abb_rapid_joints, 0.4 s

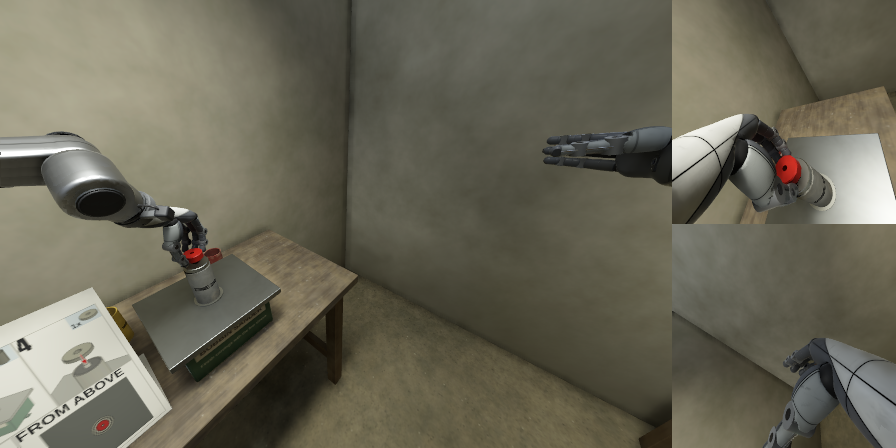R joints 21 65 45 117 -104 80 -80, 507 -415 1229, 67 73 -11, 72 -68 -13, 104, tips 9 -10 133, 25 112 135, 7 113 135, -11 113 131. L joints 116 87 -109 111 -93 52 -135, 584 291 987, 1 1 -100, -100 9 -1, 36, tips 14 -25 134, 26 -78 135, 7 -77 135, -11 -70 131. Torso joints 578. Base. Camera 144 -8 1303, 87 -7 -50, -8 -100 0
T_ROB_R: MoveAbsJ [21.4,65.4,45.4,116.8,-104.5,80.2,-79.6], vmax, fine, tool0;
T_ROB_R: g_MoveTo 103.7;
T_ROB_R: Set_thumb [8.8,-9.9,133.1];
T_ROB_R: Set_index [24.9,112.2,134.9];
T_ROB_R: Set_middle [6.5,112.7,135.3];
T_ROB_R: Set_ring [-11.4,113.1,131.4];
T_ROB_L: MoveAbsJ [116.1,86.6,-109.0,110.8,-92.8,51.6,-135.2], vmax, fine, tool0;
T_ROB_L: g_MoveTo 36.4;
T_ROB_L: Set_thumb [14.4,-24.7,133.8];
T_ROB_L: Set_index [25.5,-77.8,134.8];
T_ROB_L: Set_middle [6.9,-76.9,135.3];
T_ROB_L: Set_ring [-11.1,-70.3,131.4];
Set_torso [578.3];
Set_base [0.0,0.0,0.0];

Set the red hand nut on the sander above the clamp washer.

T_ROB_R: MoveAbsJ [21.4,65.4,45.3,116.8,-104.5,80.1,-79.5], vmax, fine, tool0;
T_ROB_L: MoveAbsJ [121.3,74.7,-111.7,110.3,-99.9,75.8,-86.7], vmax, fine, tool0;
T_ROB_L: g_MoveTo 45.6;
T_ROB_L: Set_thumb [13.3,-20.6,133.7];
T_ROB_L: Set_index [24.6,-82.9,135.3];
T_ROB_L: Set_middle [6.9,-82.3,135.6];
T_ROB_L: Set_ring [-11.1,-79.6,131.4];
Set_base [0.0,0.1,0.0];
